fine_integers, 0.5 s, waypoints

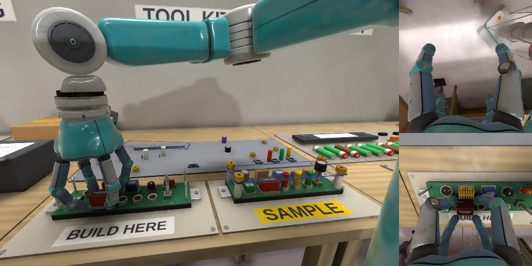R 415 -120 887, 1 1 -100, -99 -11 -1, 42, tips 0 -28 123, 28 0 123, 0 27 123, -27 0 123. L 311 398 1149, 0 0 -100, 0 -100 0, 126, tips 0 73 123, 73 0 123, 0 -73 123, -73 0 123. Base. Head -46 17. Camera 142 -67 1059, 67 -69 -29, -72 -70 0
41537,-12005,88674,-23382,20841,-9,4173,0,-2791,12315,2766,0,12314,0,2722,12303,-2719,0,12290,31140,39845,114858,-31416,26,22,12610,0,7273,12312,7280,0,12308,0,-7278,12309,-7279,0,12309,0,0,0,-7988,2968

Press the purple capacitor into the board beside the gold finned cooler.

41851,-13737,90996,-23194,21038,-8,4088,0,-2778,12382,2666,0,12314,0,2761,12340,-2622,0,12303,31143,39848,114823,-31414,24,16,12610,0,7273,12311,7281,0,12308,0,-7278,12309,-7279,0,12309,0,-1,2,-7984,2968
